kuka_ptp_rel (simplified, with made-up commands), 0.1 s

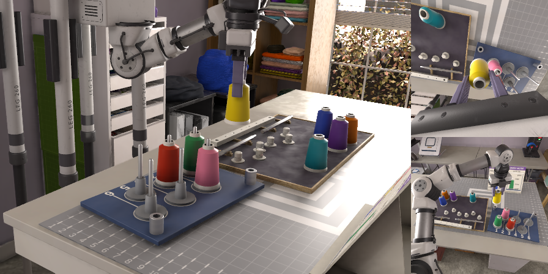R joints -24 115 80 83 66 102 91, 734 -199 216, 0 0 -100, 44 -90 0, 43. Torso joints 639. Base. Camera 1244 -1022 436, -55 77 -32, 81 59 4

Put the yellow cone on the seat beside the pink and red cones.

PTP_REL {A1 3.36, A2 0.07, A3 0.87, A4 -1.77, A5 0.21, A6 -0.05, A7 -1.37}
GRIP(32.8)
